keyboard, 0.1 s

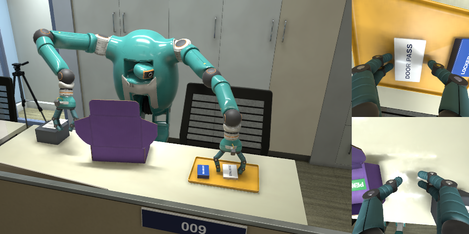R -495 630 1272, -3 94 -34, -99 3 15, 32, tips 0 -25 145, 12 24 147, -12 24 147. L 242 738 1116, 2 100 -7, -100 3 9, 74, tips 0 46 145, 12 -46 146, -12 -45 147. Base. Camera 762, 1 41 91, 100 -2 0

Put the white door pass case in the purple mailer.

-
